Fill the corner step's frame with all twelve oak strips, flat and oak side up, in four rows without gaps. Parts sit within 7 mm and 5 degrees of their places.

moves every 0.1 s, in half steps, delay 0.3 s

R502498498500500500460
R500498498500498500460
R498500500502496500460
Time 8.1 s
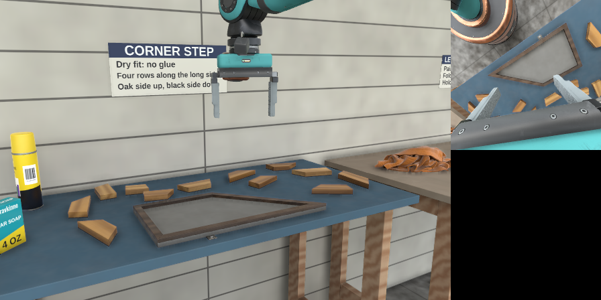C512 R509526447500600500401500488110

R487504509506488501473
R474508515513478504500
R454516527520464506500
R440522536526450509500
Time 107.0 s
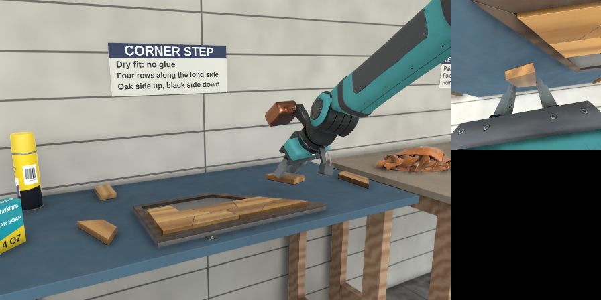C512 R537567479466572560415504447042

R438498473502516500500
R440498473504520499500
R440498475504526499500
R442498474506534501500
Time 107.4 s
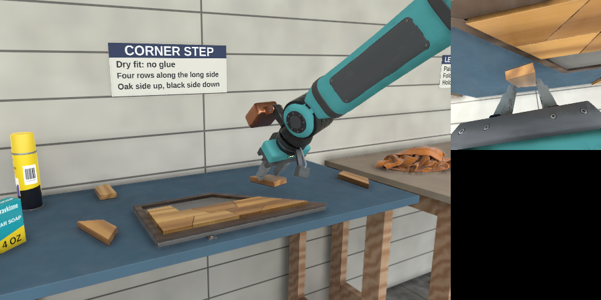C512 R524567474472573563412507453042

R445498476509542502500
R442496474512554500500
R438496473512566500500
R434496472510576498500
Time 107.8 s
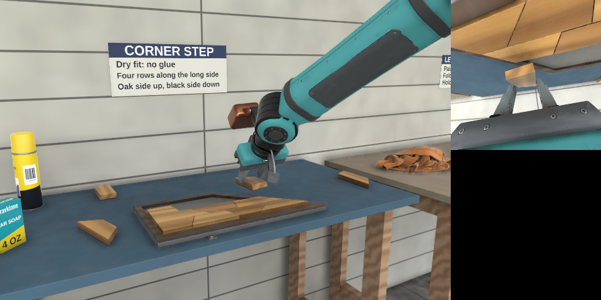C512 R513567469483571568405508468042

R436498472507584497500
R437498469505590495500
R437500469501594494500
R439504469499594496500
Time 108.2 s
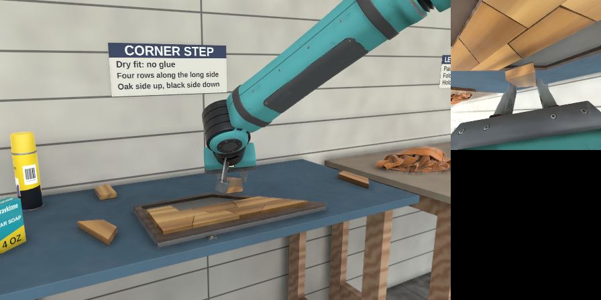C512 R501567464511566574401509508042

R441508470497590496500
R452512474496576499500
R463516478496560499500
R479516486496540499500
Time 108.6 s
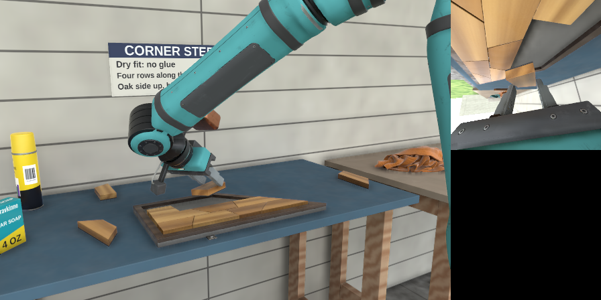C512 R489567459552564557421510561042

R488514492498522500500
R497510496498510500500
hold
R502502500
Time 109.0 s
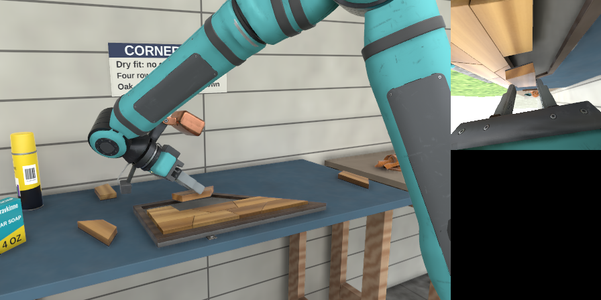C512 R481570455571563531452512587042

hold
hold
hold
hold
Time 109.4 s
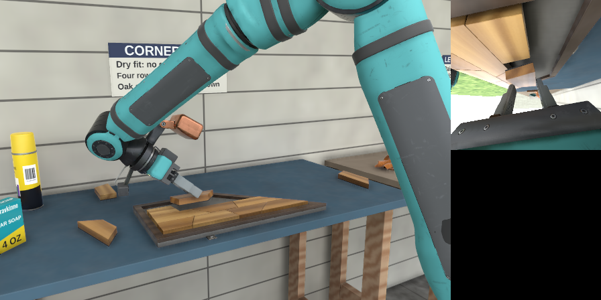C512 R480572455572564527456512589042

hold
R504496499
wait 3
R502498498
R504500497502500500500
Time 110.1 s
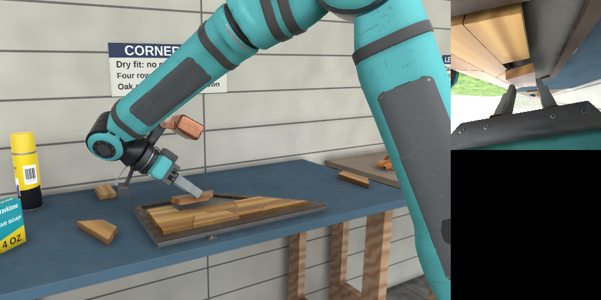C512 R480572455572564527456512589042

R504504497
R504506499504500501500
R502508500
R502508498
R502508498
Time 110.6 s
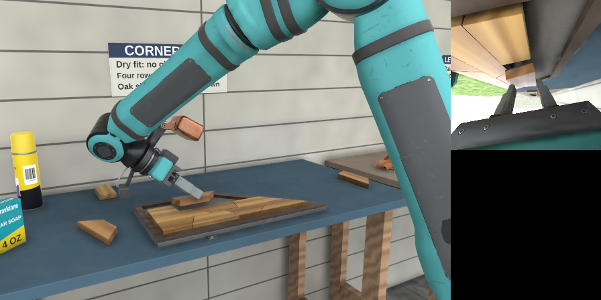C512 R481573455572563528456512589042

R501506496
R503506495
R501506494
R501506496
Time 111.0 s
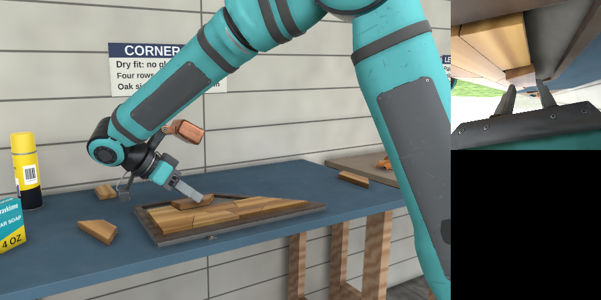C512 R481575455572563528456510589042

R502504498
R502504498
hold
hold
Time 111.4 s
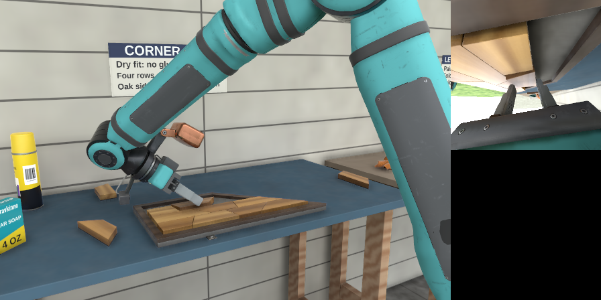C512 R481576454572563528456510589042

R502496500
hold
hold
hold
hold
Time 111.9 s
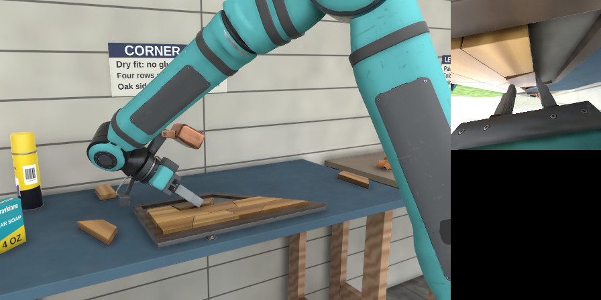C512 R481577454572563528456510589042

hold
R502498498500500500516
hold
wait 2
R501496496
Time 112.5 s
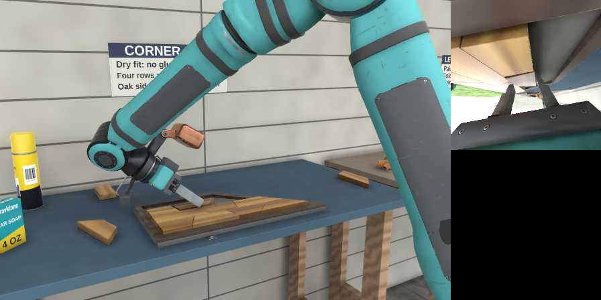C512 R481577454572563528456511589056

R504496491
R506496489
R506498489
R505498493
